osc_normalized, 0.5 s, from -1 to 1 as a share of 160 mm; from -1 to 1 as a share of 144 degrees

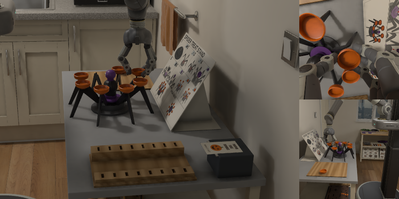R 630 36 153, 4 -1 -100, 97 -22 4, 50, tips 0 -38 175, 30 15 177, 0 35 178, -30 20 177. Base. Camera 263 -1825 781, 20 91 -37, 98 -21 3

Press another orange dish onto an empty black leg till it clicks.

[-0.015, 0.107, -0.060, 0.002, 0.001, 0.000, 0.54, 0.000, 0.000, 0.000, 0.000, 0.000, 0.000, 0.000, 0.000, 0.000, 0.000, 0.000, 0.000, 0.000, 0.000, 0.000]
